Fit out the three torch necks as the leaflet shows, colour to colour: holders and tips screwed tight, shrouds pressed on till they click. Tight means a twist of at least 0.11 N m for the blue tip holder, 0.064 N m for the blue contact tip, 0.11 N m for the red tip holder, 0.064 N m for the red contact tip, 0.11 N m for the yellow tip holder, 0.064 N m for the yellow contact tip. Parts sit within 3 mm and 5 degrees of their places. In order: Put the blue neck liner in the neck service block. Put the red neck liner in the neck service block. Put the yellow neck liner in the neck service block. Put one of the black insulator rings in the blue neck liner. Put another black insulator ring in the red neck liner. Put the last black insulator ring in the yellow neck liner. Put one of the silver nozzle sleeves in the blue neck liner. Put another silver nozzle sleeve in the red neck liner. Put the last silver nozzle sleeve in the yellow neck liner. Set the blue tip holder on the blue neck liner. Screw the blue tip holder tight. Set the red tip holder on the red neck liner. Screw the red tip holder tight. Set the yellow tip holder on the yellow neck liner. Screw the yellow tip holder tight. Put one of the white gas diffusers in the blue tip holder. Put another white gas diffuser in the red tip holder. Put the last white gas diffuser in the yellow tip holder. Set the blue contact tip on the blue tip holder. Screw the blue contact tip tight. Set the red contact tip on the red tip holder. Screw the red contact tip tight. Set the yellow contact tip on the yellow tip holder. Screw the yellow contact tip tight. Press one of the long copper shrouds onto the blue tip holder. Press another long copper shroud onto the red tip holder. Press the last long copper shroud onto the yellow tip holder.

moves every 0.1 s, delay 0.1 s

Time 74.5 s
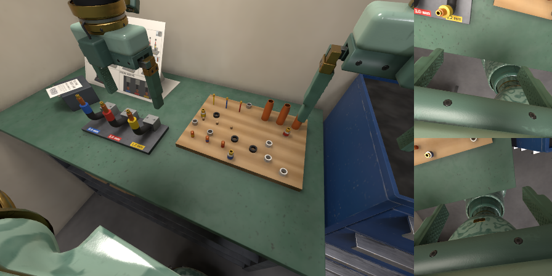C550 R553542290500600500591500458110e610496246 L467555325500600500591500459110e398509306 E525550

hold
R500496499 L500496499
R499488498e498491497 L500488498e500495500
R499480498501500500500e497484496 L499480498501500500500e500489500
R499476498e496478495 L499476498e500483499
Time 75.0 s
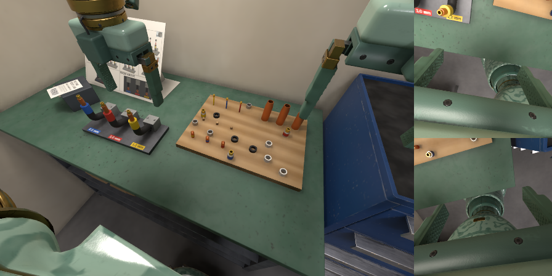C550 R553540290500600500591500458110e609495245 L467554325500600500591500459110e398509306 E525550

R500480499e496479495 L500480499e501482499
R501488501499500500500e497485498 L501487501499500500500e501487500
L501496502e502496502
R501500501
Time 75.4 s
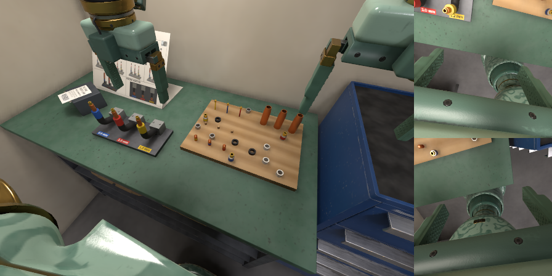C550 R555542294500600500591500458110e610497248 L469555329500600500591500459110e401512311 E525550

R500500500
hold
hold
B500501501
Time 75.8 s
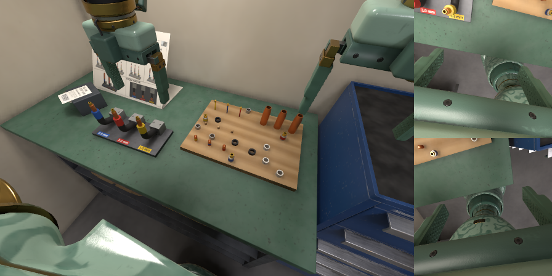C550 R555542294500600500591500458110e610497248 L469556329500600500591500459110e401513311 E525550

B501505508
B502511519
B503519532
B504526544
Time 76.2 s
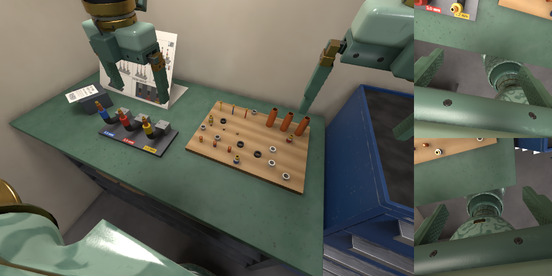C549 R555542295499600500591501458110e609497248 L469555329499600500591501459110e400513311 E525550

B504532554
B504537563
B505542570
B505546576
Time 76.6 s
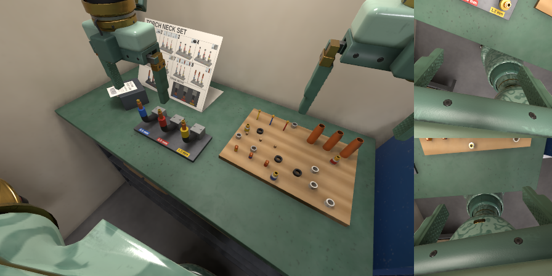C550 R555542294499600500591500458110e612497244 L469556329500600500591500459110e405513312 E525550

B505548580
B505548581
B505548581
B505546577
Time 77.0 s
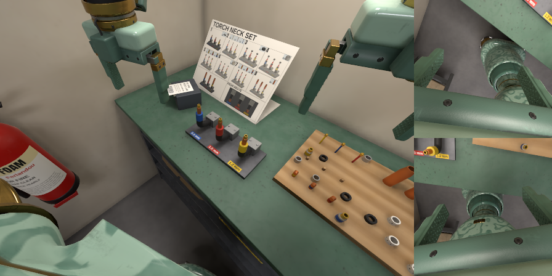C550 R555542294500600500591500458110e613497243 L469556329500600500591500459110e406513312 E525550

B505543572
B505539565
B505534557
B504528547
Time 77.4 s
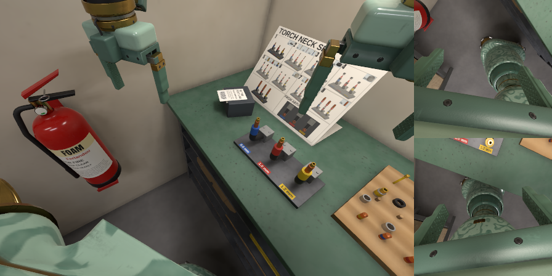C550 R555542294500600499591500458110e612497244 L469556329500600500591500459110e404513311 E525550

B503521536
B502514523
hold
hold
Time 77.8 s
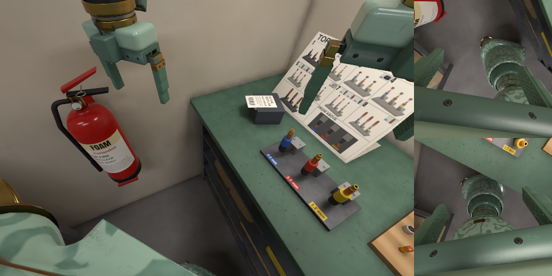C550 R555542294500600500591500458110e610497247 L469556329500600500591500459110e402513311 E525550

hold
hold
hold
hold
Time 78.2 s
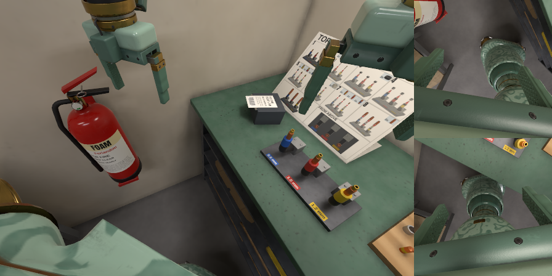C550 R555542294500600500591500458110e610497248 L469556329500600500591500459110e401513311 E525550

hold
hold
hold
R498500500500501502500
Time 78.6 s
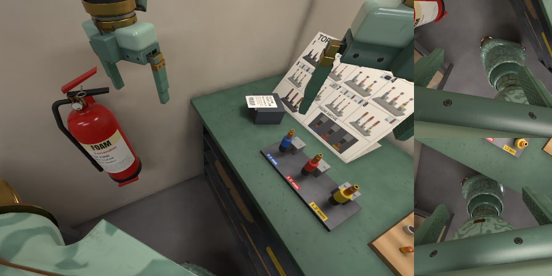C550 R555542294500600500591500458110e610497248 L469556329500600500591500459110e401513311 E525550

R495500499500502504500
R493501499501503506500e503502498
R490501499501503508500e504501496
R488501499500505510500e505502496
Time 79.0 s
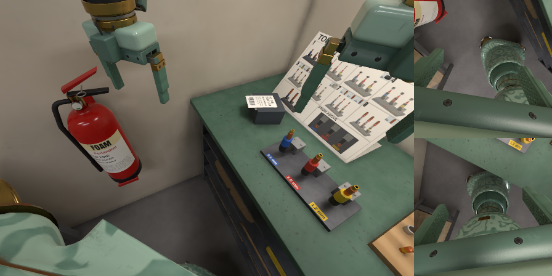C550 R552542294493600500589506456110e611498248 L469555329500600500591500459110e401513311 E525550

R485500500500506513500e507506497
R482498500500508515500e509508496
R479496499499510518500e510509495
R476493499498512520500e510507493
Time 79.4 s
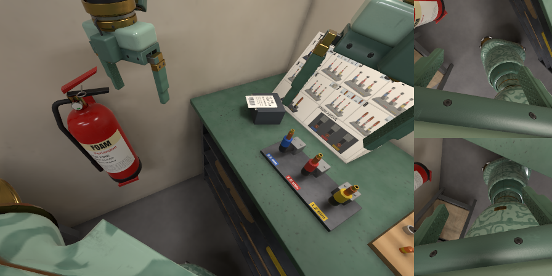C550 R547542294477597501583520448110e613500246 L469556329500600500591500459110e401513311 E525550

R474489499497514523500e511508492
R473485500495516526500e513512492
R473480501493518529500e513512491
R474473503491520531500e514514490
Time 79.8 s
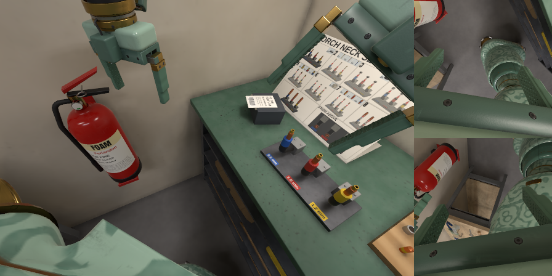C550 R536538294449586504562540432110e617503243 L469556329500600500591500459110e401513311 E525550

R476467505488522533500e514514489
R481461508484524536500e513514489
R488456512481526538500e514514486
R497453516478527540500e515517485
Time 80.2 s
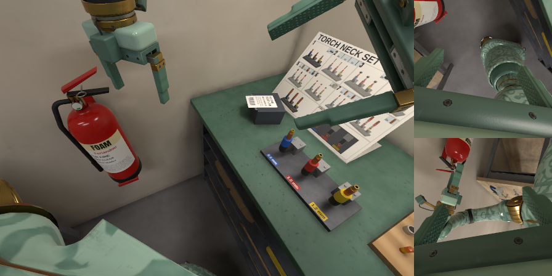C550 R526523297415551515509542410110e623508239 L469556329500600500591500459110e401513311 E525550

R507452521475527542500e514516484
R519454526473527544500
R531458530471528545500
R543464533469528547500
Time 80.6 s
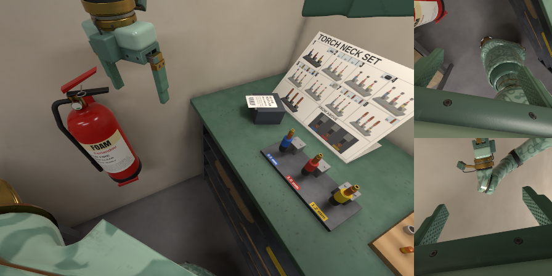C550 R529506305408512536464504407110e628513233 L469555329500600500591500459110e401513311 E525550

R554474533467527548500
R564487533467527549500
R572501530467528549500
R577516524468529549500
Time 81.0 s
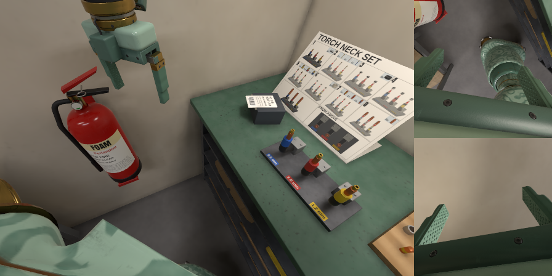C550 R554495321438481576457428446110e633520225 L469555329500600500591500459110e401512311 E525550

R579529517468530548500
R579542508469530546500
R577552497471532544500
R578560485472535542500
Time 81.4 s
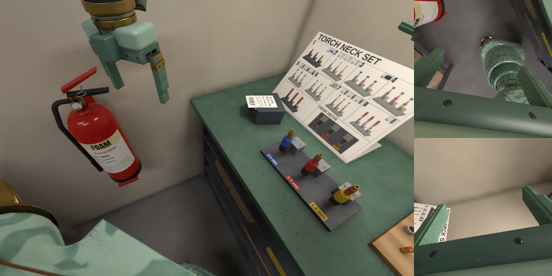C550 R586508327485495599507400496110e636525216 L469555329500600500591500459110e401513311 E525550

R580566472472537540500
R578566461473537537500
R573564450474537534500
R562559443475535530500
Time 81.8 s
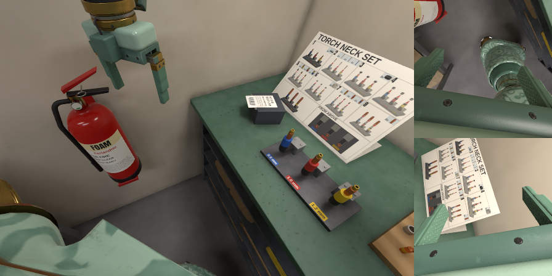C550 R618535315526537589563424513110e637530205 L469555329500600500591500459110e401513311 E525550

R550553438477532528500
R538547435478530526500
R527542434479527524500
R518535436480524522500
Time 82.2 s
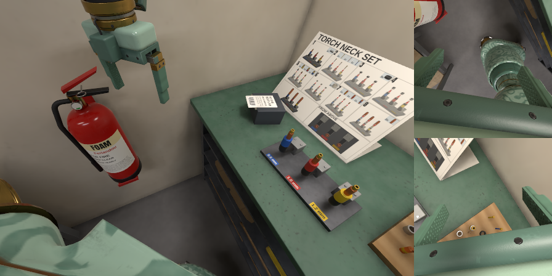C550 R638557290536574557590457498110e636533191 L469555329500600500591500459110e400513311 E525550

R511529439481522520500
R505524443483519518500
R501519447485517516500
R499515453486514515500
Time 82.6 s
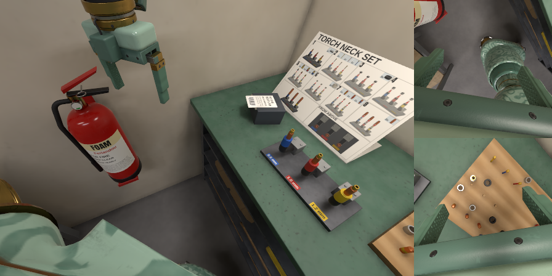C550 R642569265525593527596481478110e634535181 L469555329500600500591500459110e401513311 E525550

R497511458488512513500
R496509463490510512500
R495506469491508510500
R496504475492506508500
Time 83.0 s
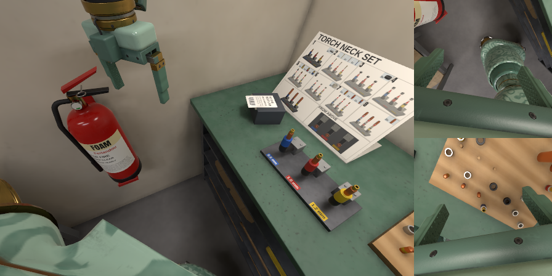C550 R641573248510599509593494464110e631537174 L469555329500600500591500459110e401513311 E525550

R496503480494505507500
R497502484496504505500
R498501488497503504500
R499500493
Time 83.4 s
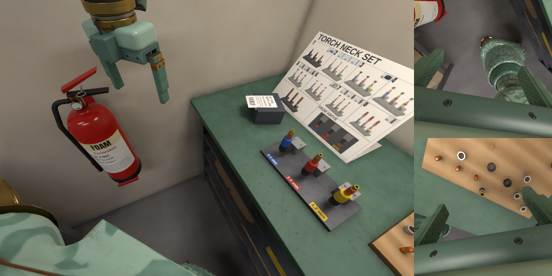C550 R639574241502600502591499459110e630538170 L469555329500600500591500459110e401512311 E525550

R499500498
hold
hold
hold
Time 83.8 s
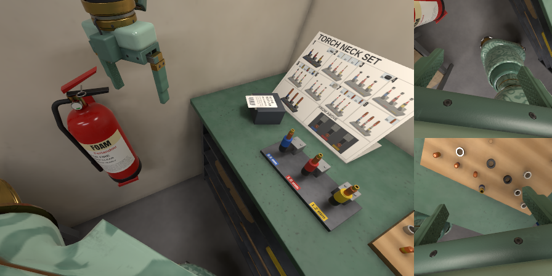C550 R639575240500600500591500458110e629538170 L469555329500600500591500459110e401512311 E525550

E494499
E474498
E444495
E409492
E379489
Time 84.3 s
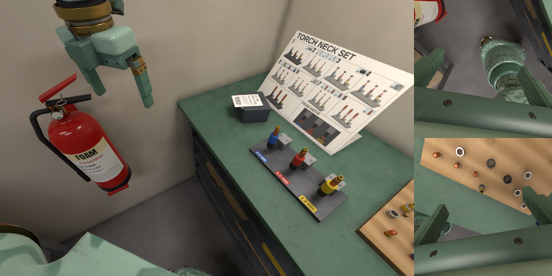C549 R637575257500600500595500470110e636538186 L457556323500600500596500471110e391513296 E518549

E359487
E351487
E356487
E373489
